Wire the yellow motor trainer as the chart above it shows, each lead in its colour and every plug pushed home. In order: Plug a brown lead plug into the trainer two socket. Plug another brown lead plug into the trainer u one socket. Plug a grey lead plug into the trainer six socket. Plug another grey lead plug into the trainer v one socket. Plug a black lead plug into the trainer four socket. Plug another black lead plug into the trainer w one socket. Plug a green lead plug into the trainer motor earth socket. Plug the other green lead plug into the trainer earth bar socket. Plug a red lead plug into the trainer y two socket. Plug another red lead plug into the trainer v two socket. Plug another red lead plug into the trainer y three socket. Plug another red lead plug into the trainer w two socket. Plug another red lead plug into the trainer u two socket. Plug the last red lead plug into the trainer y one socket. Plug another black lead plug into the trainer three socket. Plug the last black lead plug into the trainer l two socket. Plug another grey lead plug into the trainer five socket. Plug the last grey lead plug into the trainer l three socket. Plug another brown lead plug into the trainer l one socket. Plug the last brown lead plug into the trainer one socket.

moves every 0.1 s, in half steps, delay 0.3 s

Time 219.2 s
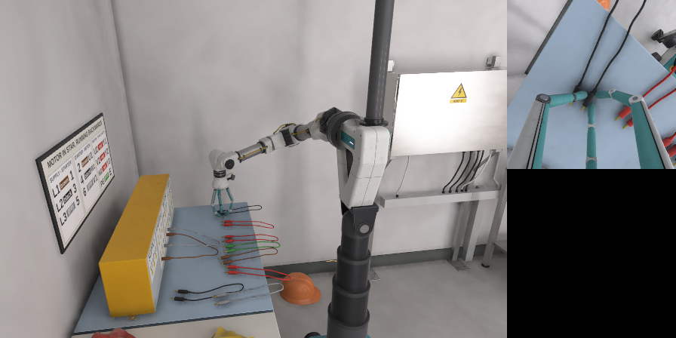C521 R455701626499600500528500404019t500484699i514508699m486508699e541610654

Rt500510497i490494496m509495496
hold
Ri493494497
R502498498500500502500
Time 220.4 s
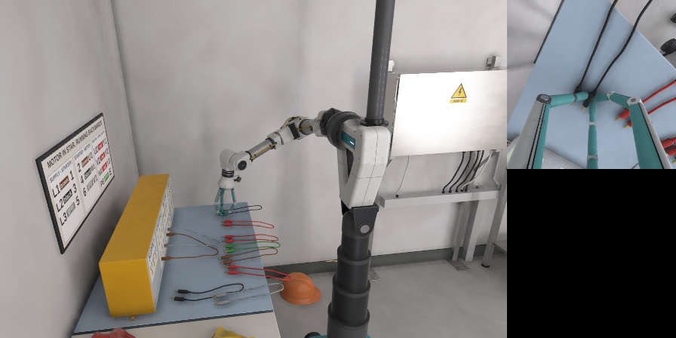C521 R455701627479598495527501404010t500486698i507507697m493507697e552601660

R512502494487498534500i500494499
R512502492489496522500
R512502492
hold
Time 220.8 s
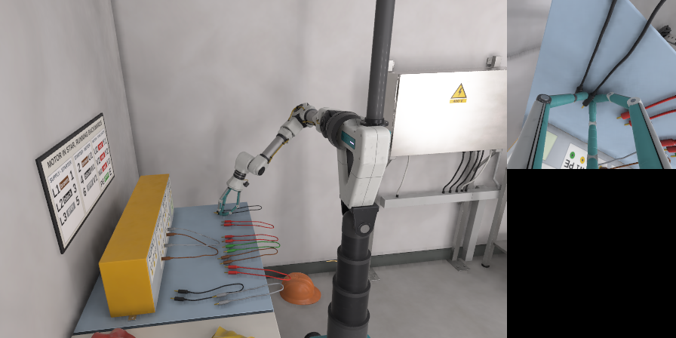C521 R454701628454588489526502404009t500486698i505507697m493507697e559587665

hold
R504500496
Ri501495501m502495499
hold
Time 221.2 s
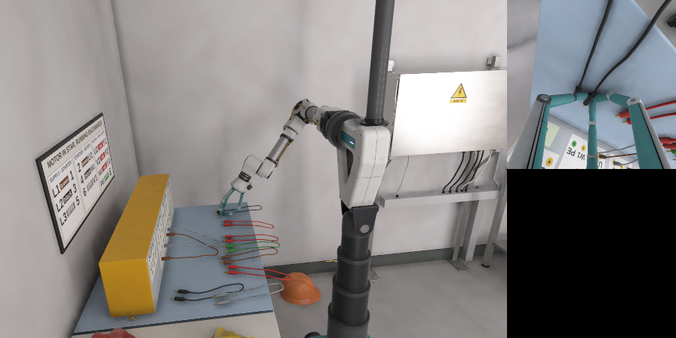C521 R455701627447583485528500404008t500485699i506506696m494506697e560584665

R504498498t500510497i499494500m504494498
R508488500t500514495i495491497m508492496
R510474500m509492496
R504450496i494490497m508492496
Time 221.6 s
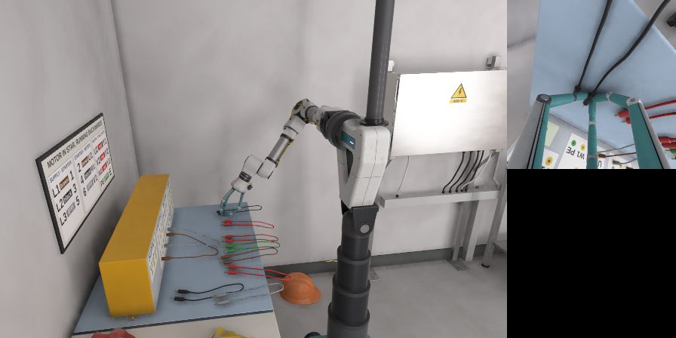C521 R455701626446583484528500404008t500485699i505506697m494506697e560583665

R490428490502502500500i494490496
R463408479502504498500i493490496
R441398470m506491496
R423396460500504496500
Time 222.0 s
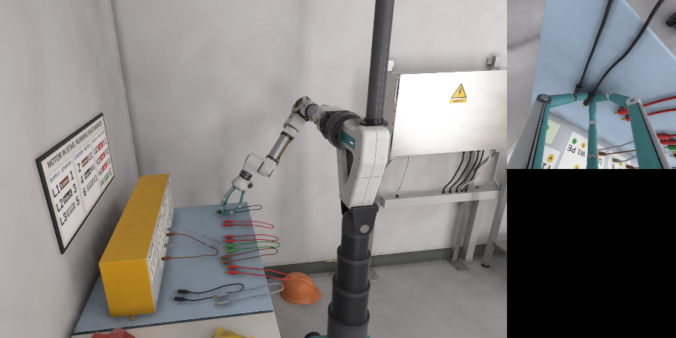C521 R456698627447583485528500404007t500485698i506506697m495506697e560579665

R417398452500504496500
R418404436500504496500e474626485
R424412420500504496500
R437430396502504496500
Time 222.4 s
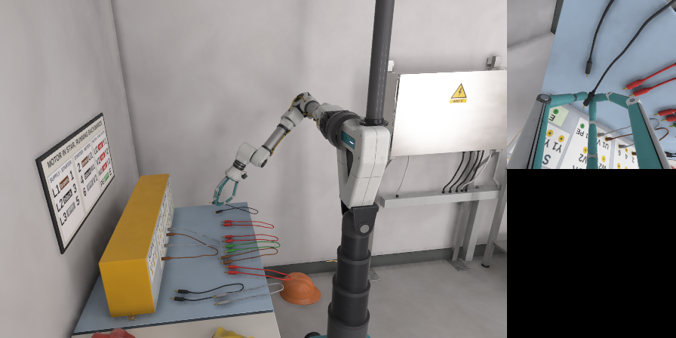C521 R447682623447584486526501403007t500485698i506506697m495505697e559577665

R451448379502504496500i494489496
R469468363502506498500
R484482356502506498500
R496494352502506498500m505491497
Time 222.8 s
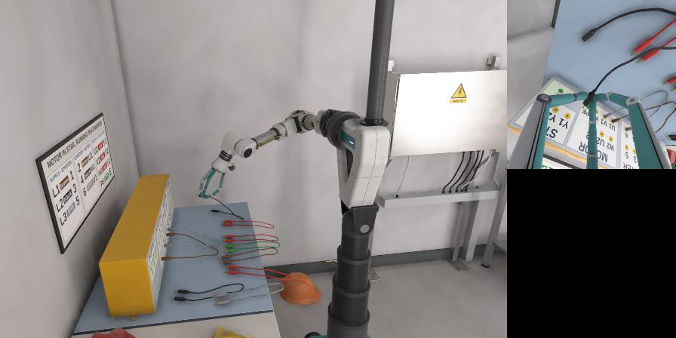C521 R434669612449585487523500403007t500485698i506506697m495505697e553599661

R498498352
R500502354500504498500
R498504354500504498500
R496508354500506498500
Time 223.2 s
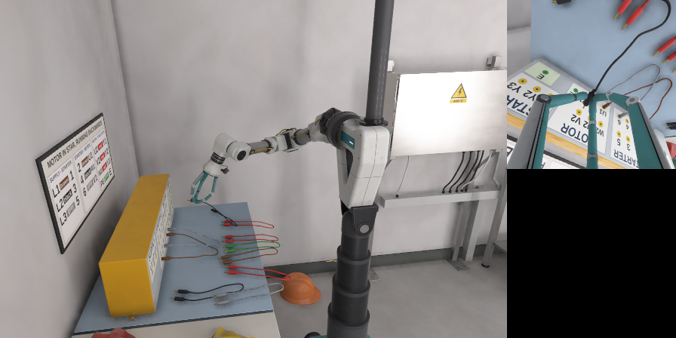C521 R430665590450586490520500402007t500485698i506505697m495505697e539618649

R492512354500506498500
R486520356502506498500
R480528359502504498500i494489496m504490497
R473546371500504498500
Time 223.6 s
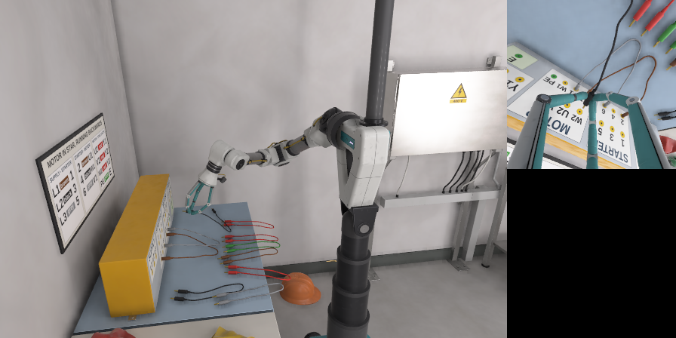C521 R429666566451587491518500402007t500485698i506505697m495505697e526630634

R471564387500504498500
R474578419500504498500
R479580449
R487570476
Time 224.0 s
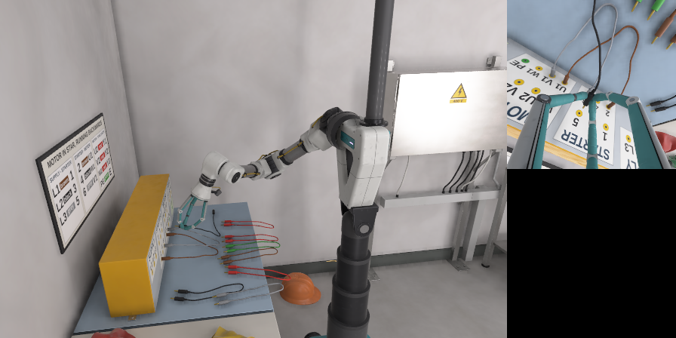C521 R425671543452588493515500401007t500485698i506505697m495505697e515637614

R492554490
R496530496m503491497
R500514498
hold
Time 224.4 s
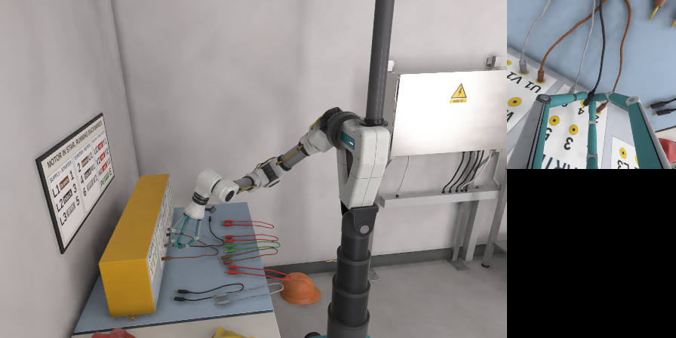C521 R421684533453588494513500401007t500485698i506505697m495505697e513641604

hold
R502498498
hold
hold
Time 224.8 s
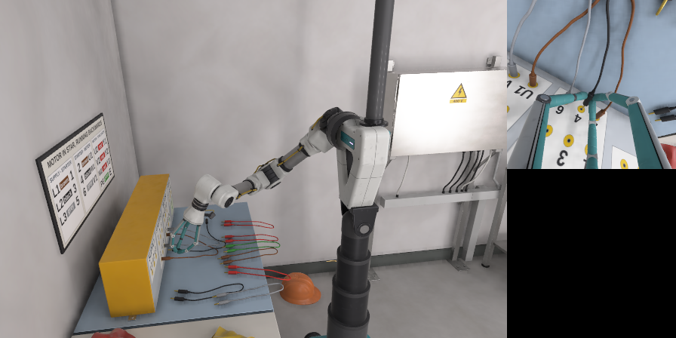C521 R420689532453588494513500401007t500485698i506505697m495505697e514642604

R494498494500504496500t500515495i495489496m502491498
R484500492500508494500
R480500489502508492500
R480500491502508492500
R486500494
R490502496
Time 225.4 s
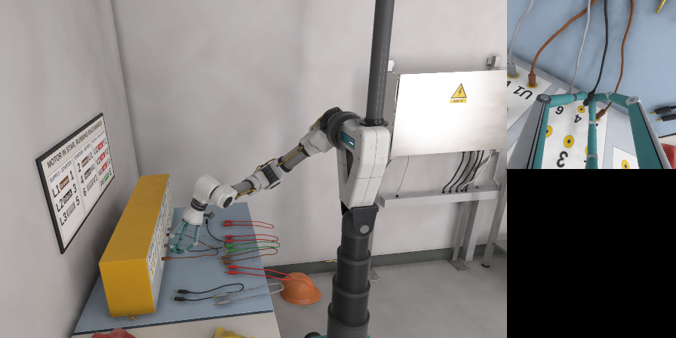C521 R420689532454589495511500401007t500485698i506505697m495505697e513642602

R492502496
R494502496500500502500
R496500496500500510500
R498496496498500518500
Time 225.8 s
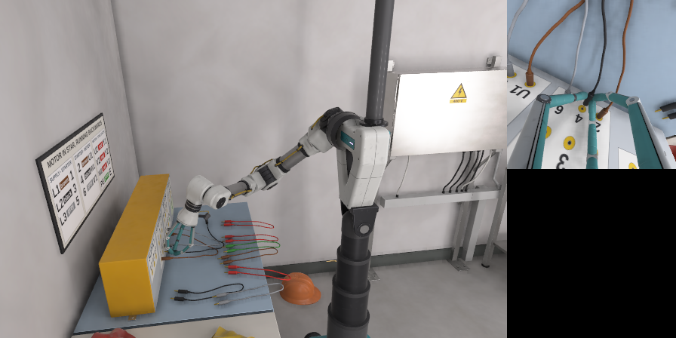C521 R417690531457590497508500400007t500485698i506505697m495505697e510641598

R502494498497500526500
R502492500497500530500m501490498
R500492498499500520500
R496492498500500506500
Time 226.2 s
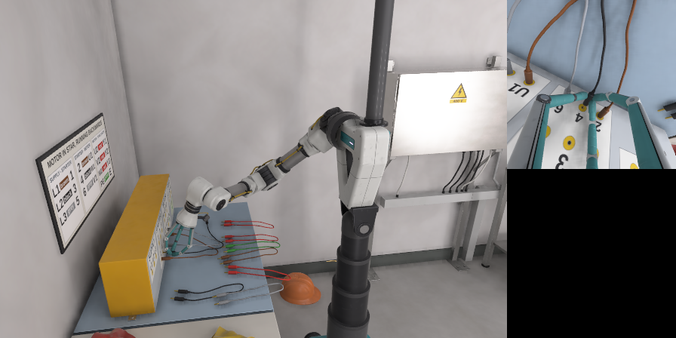C521 R415690531454589497508501400007t500485698i506505697m495505697e511642598

R496492498500500498500
R496494498500500496500
hold
hold
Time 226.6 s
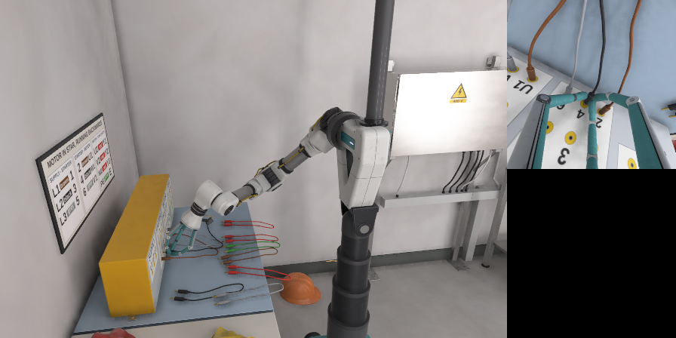C521 R415689531444583496508500400007t500485698i506505697m495505697e514644601

hold
Rt500521492i492487495m505487496
R498496498t501529487i481480489m516481490
R494496498500502500500t501531486i478479487m519479488
